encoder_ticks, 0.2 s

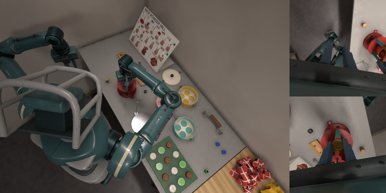R joints 89 13 -83 94 -90 97 34, 422 11 187, 0 0 -100, -73 68 0, 27. L joints 119 72 -86 128 117 -108 -74, 301 281 312, 0 0 -100, 71 -70 0, 25. Torso joints 385. Base. Camera 9 -249 1020, 42 13 -90, 46 -88 9
3063,2195,1104,3117,1022,3152,2435,27,3396,2872,1073,3509,3381,814,1209,25,385,0,0,2048

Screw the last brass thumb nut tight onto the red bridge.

3063,2195,1104,3117,1020,3151,2730,17,3396,2872,1073,3509,3381,814,1209,25,385,0,0,2048
